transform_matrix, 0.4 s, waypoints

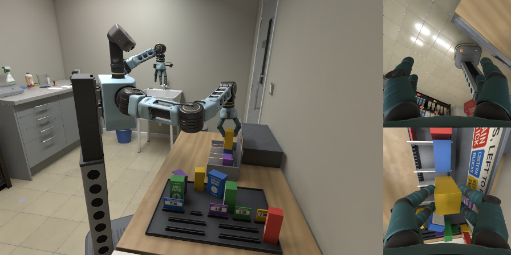R 526 -314 1057, 11 -8 -99, 81 -56 13, 37, tips 19 -27 131, 19 26 131, -19 26 131, -19 -27 131. L 381 360 1221, 0 0 -100, 0 -100 0, 112, tips 19 66 131, 19 -66 131, -19 -66 131, -19 66 131. Base. Camera -73 -1109 1431, 41 85 -34, 90 -42 4
right matrix: 0.570 0.815 0.107 0.526 0.822 -0.564 -0.078 -0.314 -0.003 0.133 -0.991 1.057; gripper: 0.037; thumb: 0.019 -0.027 0.131; index: 0.019 0.026 0.131; middle: -0.019 0.026 0.131; ring: -0.019 -0.027 0.131
left matrix: 1.000 0.000 -0.001 0.381 0.000 -1.000 0.001 0.360 -0.001 -0.001 -1.000 1.221; gripper: 0.112; thumb: 0.019 0.066 0.131; index: 0.019 -0.066 0.131; middle: -0.019 -0.066 0.131; ring: -0.019 0.066 0.131
base: 0.000 0.000 0.000

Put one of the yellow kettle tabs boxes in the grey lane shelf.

right matrix: 0.567 0.816 0.110 0.527 0.823 -0.562 -0.077 -0.313 -0.001 0.134 -0.991 0.998; gripper: 0.023; thumb: 0.019 -0.020 0.129; index: 0.019 0.014 0.128; middle: -0.019 0.014 0.128; ring: -0.019 -0.015 0.128
left matrix: 1.000 0.001 -0.001 0.381 0.001 -1.000 0.000 0.360 -0.001 0.000 -1.000 1.220
